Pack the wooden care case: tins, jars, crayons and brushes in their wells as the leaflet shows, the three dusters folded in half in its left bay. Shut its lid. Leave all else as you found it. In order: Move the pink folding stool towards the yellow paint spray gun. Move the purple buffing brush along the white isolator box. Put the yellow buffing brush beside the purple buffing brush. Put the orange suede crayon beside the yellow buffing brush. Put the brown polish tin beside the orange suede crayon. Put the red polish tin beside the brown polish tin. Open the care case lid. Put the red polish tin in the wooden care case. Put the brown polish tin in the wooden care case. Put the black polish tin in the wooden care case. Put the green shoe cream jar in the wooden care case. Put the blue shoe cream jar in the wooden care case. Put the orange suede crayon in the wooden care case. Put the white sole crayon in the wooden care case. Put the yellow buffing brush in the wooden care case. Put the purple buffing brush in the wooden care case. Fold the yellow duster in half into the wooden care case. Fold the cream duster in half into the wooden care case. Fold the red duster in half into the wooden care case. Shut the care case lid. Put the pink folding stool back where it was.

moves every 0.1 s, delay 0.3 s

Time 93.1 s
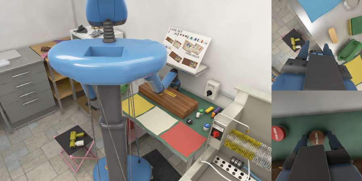C534 R600768662522594525575500434072e549714581 L418736659502594535600500496050e417724573

hold
R502503503500500500495
hold
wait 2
R501503502500500500495
hold
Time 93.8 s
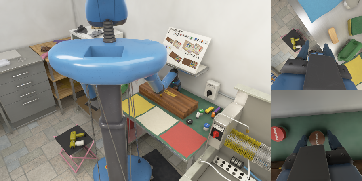C534 R600769662522594525575500434067e549714581 L418736659502594535600500496050e417724573

R502503502500500500495
R502503502
R502503502500500500495
hold
R502503502500500500495
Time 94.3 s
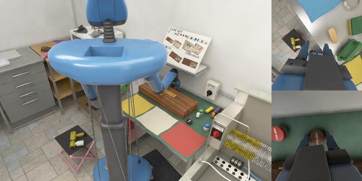C534 R600768662522594525575500434057e549714581 L418736659502594535600500496050e417724573

hold
R501503503499499501495
hold
R502503502500500500495
hold
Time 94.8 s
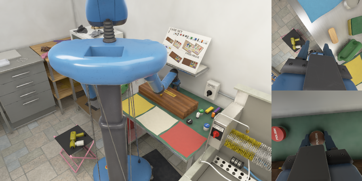C534 R600768662522594525575500434049e549714581 L418736659502594535600500496050e417724573

hold
R502495494
R502488485
R508492473
R514498463
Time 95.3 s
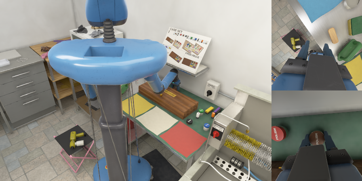C534 R600768662522594525575500434049e549714581 L418736659502594535600500496050e417724573

R518502459
R520503461500501500500
R525503463499502500500
R529502466499503500500
R531502467499503500500
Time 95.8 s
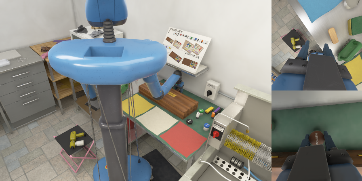C534 R606764643522594525575500434049e547720569 L418736659502594535600500496050e417724573

R531503466500503500500
R531503466500503500500
R531502467500503500500
R531502467499504500500
R531502467499504500500
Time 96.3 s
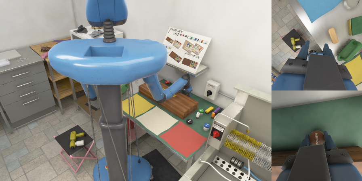C534 R623764621523594524571500430049e551722560 L418736659502594535600500496050e417724573

R530498467500504500500
R529493467500504500500
R527486468499504500500
R524481468499505500500
R522480468500505500500
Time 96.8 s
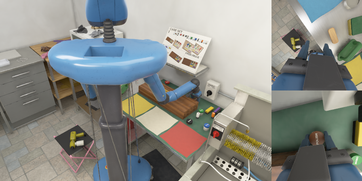C534 R637762604524594523567501425049e556721556 L418736659502594535600500496050e417724573

R520483466500503500500
R518491462
R516498458500501500500
R513501457
R509502457
